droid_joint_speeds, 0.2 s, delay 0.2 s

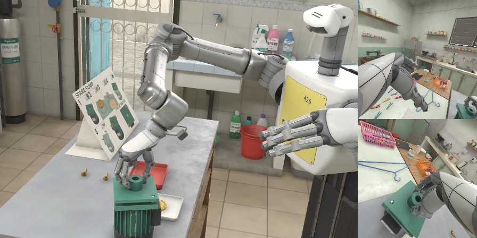R joints 99 40 -92 97 -115 62 -101, 629 10 187, 0 0 -100, 99 17 0, 34, tips 14 24 134, 27 74 135, 6 75 135, -11 44 65. L joints 13 64 56 122 -96 90 -124, 435 415 489, 53 -58 -62, -84 -43 -32, 104, tips 9 10 133, 25 -112 135, 7 -113 135, -11 -113 131. Torso joints 732. Base. Camera 855 1054 818, -29 -88 -38, -96 29 6

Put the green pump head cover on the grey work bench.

[0.06, 0.04, 0.02, 0.00, 0.09, 0.02, -0.06, 0.82, 0.000, 0.000, 0.000, 0.000, 0.000, 0.000, 0.000, 0.000, 0.000, 0.000, 0.003, -0.005, 0.01, 0.01, -0.01, 0.00, 0.00, 0.00, 0.01, 0.00, 0.000, 0.000, 0.000, 0.000, 0.000, 0.000, 0.000, 0.000, 0.000, 0.000, 0.000, 0.000, -0.002, 0.000, 0.000, 0.00]
